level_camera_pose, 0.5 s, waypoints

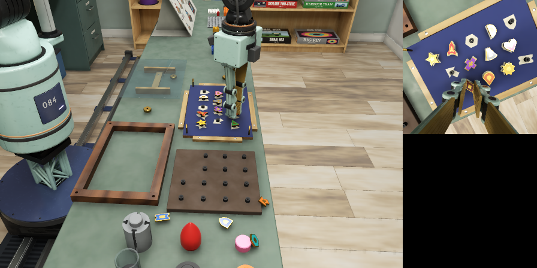R 98 548 869, 0 100 0, 59 0 81, 17. Base. Camera 589, 0 60 80, 100 0 0
R524637467500600500559500581017 B500500500

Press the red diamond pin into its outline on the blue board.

R524637467500600500559500581032
